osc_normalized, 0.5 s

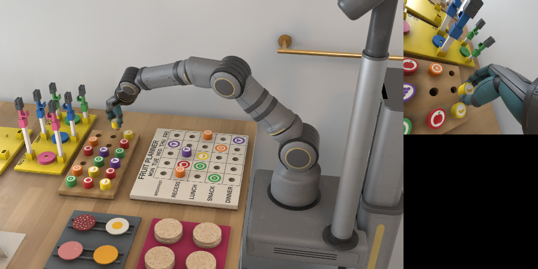R 624 -174 80, 1 0 -100, 72 -69 0, 23, tips 13 21 104, 20 57 105, 5 57 105. Base. Camera 122 1179 984, 14 -82 -56, -99 -16 -1

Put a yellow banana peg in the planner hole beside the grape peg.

[-0.669, 0.029, 0.030, -0.003, 0.006, -0.024, 0.79, 0.000, 0.000, 0.000, 0.000, 0.000, 0.000, 0.000, 0.000, 0.000, 0.000, 0.000, 0.000]
